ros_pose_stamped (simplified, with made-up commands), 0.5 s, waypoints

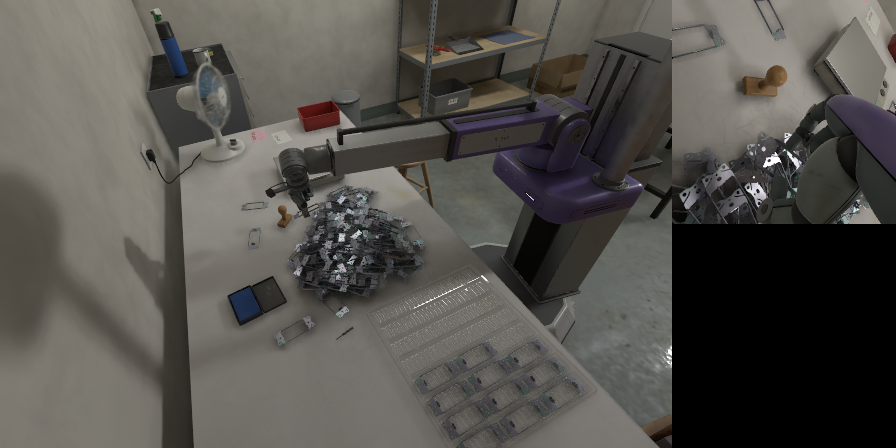R 825 -57 115, -19 23 -95, 15 -95 -26, 12, tips 17 25 104, 17 71 105, 7 33 70, -8 28 65, -16 31 57. Base. Camera 860 778 819, -12 -73 -68, -97 23 -9
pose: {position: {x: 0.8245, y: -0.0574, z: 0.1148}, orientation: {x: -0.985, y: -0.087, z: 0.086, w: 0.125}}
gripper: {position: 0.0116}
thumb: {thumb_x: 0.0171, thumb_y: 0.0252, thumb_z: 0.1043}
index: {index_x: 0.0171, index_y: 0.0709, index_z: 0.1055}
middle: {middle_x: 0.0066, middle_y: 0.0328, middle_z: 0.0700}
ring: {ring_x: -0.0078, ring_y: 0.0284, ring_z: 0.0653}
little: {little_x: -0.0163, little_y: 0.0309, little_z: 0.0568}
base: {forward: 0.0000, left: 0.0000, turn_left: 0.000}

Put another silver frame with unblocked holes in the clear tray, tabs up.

pose: {position: {x: 0.8177, y: -0.0180, z: 0.1137}, orientation: {x: -0.986, y: -0.087, z: 0.079, w: 0.116}}
gripper: {position: 0.0000}
thumb: {thumb_x: 0.0181, thumb_y: 0.0353, thumb_z: 0.1002}
index: {index_x: 0.0191, index_y: 0.0599, index_z: 0.1005}
middle: {middle_x: 0.0066, middle_y: 0.0330, middle_z: 0.0693}
ring: {ring_x: -0.0077, ring_y: 0.0293, ring_z: 0.0632}
little: {little_x: -0.0157, little_y: 0.0310, little_z: 0.0575}
base: {forward: 0.0001, left: 0.0001, turn_left: 0.000}
